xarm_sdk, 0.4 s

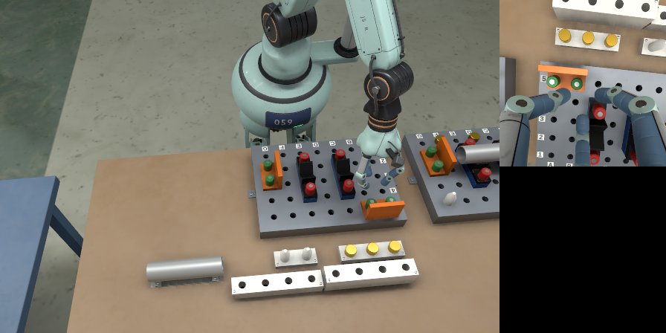R 420 142 162, 28 1 -96, -41 -90 -13, 35, tips 0 -26 147, 22 13 147, -22 13 146. Base. Camera 929 -183 961, -59 4 -81, 10 99 -3
arm.set_servo_cartesian([420.4, 142.4, 161.7, -172.5, -14.6, -26.2])
arm.set_gripper_position(212)
arm.move_thumb(0.0, -25.9, 146.5)
arm.move_index(22.2, 12.9, 146.5)
arm.move_middle(-22.2, 12.6, 146.2)
base.move(0.0, 0.0, 0.0)

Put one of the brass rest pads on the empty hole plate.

arm.set_servo_cartesian([419.7, 140.3, 162.8, -172.1, -14.9, -26.3])
arm.set_gripper_position(213)
arm.move_thumb(0.0, -25.9, 146.6)
arm.move_index(22.0, 13.1, 146.8)
arm.move_middle(-22.1, 12.8, 146.2)
base.move(-29.6, -52.3, -0.1)
